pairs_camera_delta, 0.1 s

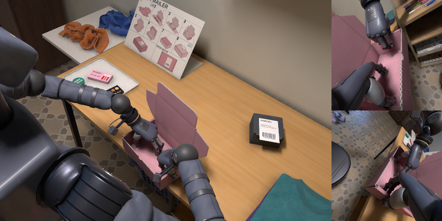R 17 228 1060, 18 70 70, -62 -47 63, 19, tips 14 29 127, 22 63 126, 4 62 124, -10 41 60, -22 40 54. L -76 148 1166, -4 68 73, -94 -27 20, 69, tips 15 -8 125, 24 -93 125, 6 -91 125, -10 -40 65, -21 -40 59. Base. Camera 1752, 4 -68 -73

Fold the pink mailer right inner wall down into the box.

R: position x=+2 y=+2 z=+3 rotation rx=+0.1 ry=-0.2 rz=+0.3 grip=-15 thumb thumb_x=+1 thumb_y=+11 thumb_z=-2 index index_x=-1 index_y=-7 index_z=-2 middle middle_x=+0 middle_y=-6 middle_z=-2 ring ring_x=+0 ring_y=+0 ring_z=+1 little little_x=+0 little_y=+0 little_z=+0 | L: position x=-5 y=+7 z=+10 rotation rx=-0.4 ry=+0.0 rz=-0.1 grip=+8 thumb thumb_x=+0 thumb_y=+7 thumb_z=-1 index index_x=+0 index_y=+0 index_z=+0 middle middle_x=+0 middle_y=-2 middle_z=+1 ring ring_x=+0 ring_y=+0 ring_z=+0 little little_x=+0 little_y=+0 little_z=+0 | base forward=+0 left=+0 turn_left=+0.0
